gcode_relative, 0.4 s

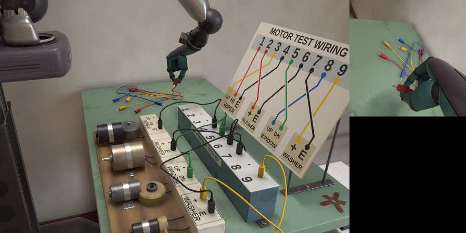R 503 51 138, 1 0 -100, -55 83 0, 0, tips 17 38 123, 16 60 125, 6 45 62, -10 43 56, -22 42 50. Base. Camera 148 -930 489, 30 85 -43, 94 -33 0

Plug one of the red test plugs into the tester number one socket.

G91 G1 X6.8 Y-44.2 Z21.1 A5.5 B-9.0 C-7.1 S0.0
